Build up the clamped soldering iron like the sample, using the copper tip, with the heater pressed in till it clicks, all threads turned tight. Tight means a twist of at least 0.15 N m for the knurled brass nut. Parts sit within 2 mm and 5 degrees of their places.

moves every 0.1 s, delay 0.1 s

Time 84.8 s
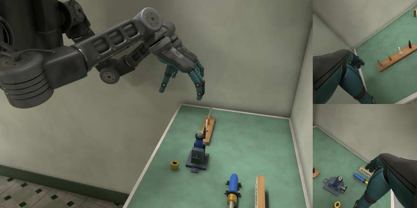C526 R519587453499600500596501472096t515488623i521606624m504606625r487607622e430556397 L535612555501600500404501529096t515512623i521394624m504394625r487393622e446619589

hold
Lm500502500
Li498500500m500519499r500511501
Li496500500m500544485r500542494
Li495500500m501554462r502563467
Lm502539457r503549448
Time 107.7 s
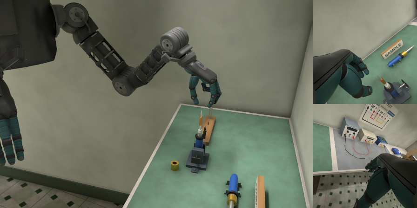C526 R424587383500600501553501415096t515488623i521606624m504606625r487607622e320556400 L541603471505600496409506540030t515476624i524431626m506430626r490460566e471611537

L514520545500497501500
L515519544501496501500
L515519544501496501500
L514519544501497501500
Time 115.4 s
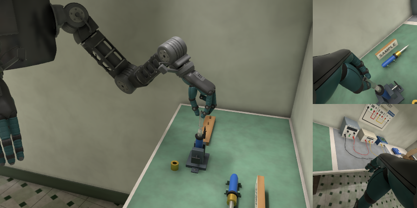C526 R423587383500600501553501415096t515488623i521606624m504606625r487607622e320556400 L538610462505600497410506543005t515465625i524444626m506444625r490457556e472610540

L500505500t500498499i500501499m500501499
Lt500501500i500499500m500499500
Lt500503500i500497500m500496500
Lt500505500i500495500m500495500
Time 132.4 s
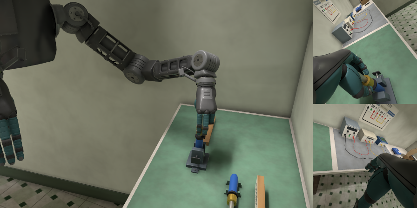C526 R423587383500600501553501415096t515488623i521606624m504606625r487607622e320556400 L539623461501600500492500600030t516476624i523431625m506431625r490459559e482601545

L500500499499445500500r500501505
L499500499499444500500r500500504
L500500499500444500500
L500501499500444500500
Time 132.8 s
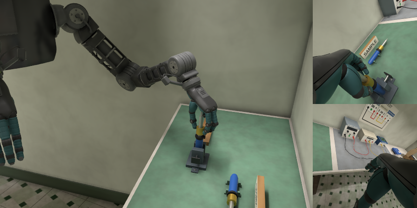C526 R423587383500600501553501415096t515488623i521606624m504606625r487607622e320556400 L539622461501600499422501562031t515476624i523430625m506430625r490460565e473610547

L500500499501444500500t500495500i500505500m500504500r500500501
L500500500501445501500
L500500499501448500500t500495500i500505500m500504500
L499500499501467500500t501497499i500500499m499500500
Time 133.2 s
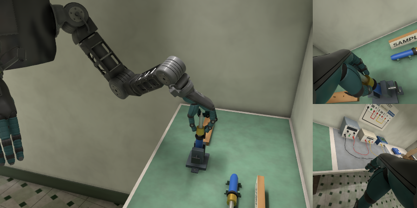C526 R423587383499600501553501415096t515488623i521606624m504606625r487607622e320556400 L539623461501600498403500477024t514474625i523435625m506434625r490460566e467612526

L499500499501492500500t501489497i500503499m500503499r500500498
L500501501502521500500t502485496i499505499m500505498r500500497
L501500500501543500500t502482494i499507498m500507497r500500497
L501500500501554501500t501480493i499508497m500507497r500500497
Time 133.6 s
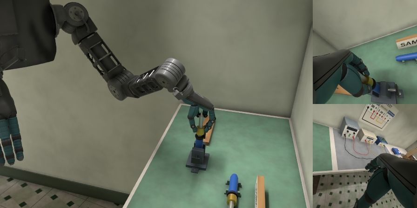C526 R423587383500600501553501415096t515488623i521606624m504606625r487607622e320556400 L538623461501600499400501498019t516471624i523437625m506436624r490460563e468613531

L501500500500556500500r500500497
L501499499499557500500t500479493i499510497m500509497r500500497
L501499499499557500500i499509498r500500497
L501499499500557500500r500499497
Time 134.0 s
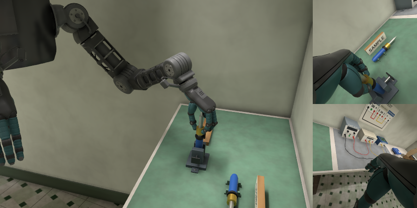C526 R423588383500600501553501415096t515488623i521606624m504606625r487607622e320556400 L538623461501600500424501565019t516470624i524437624m506436624r490459560e471612543

L501499499500556500500t500481494i499507498m499507498r500499497
L501499499499556501500t500484495i499506498m500506498
L501499499499557501500t500486496i499505498m500504498r500499498
L500499499499557501500t499488497i499504499m500503499
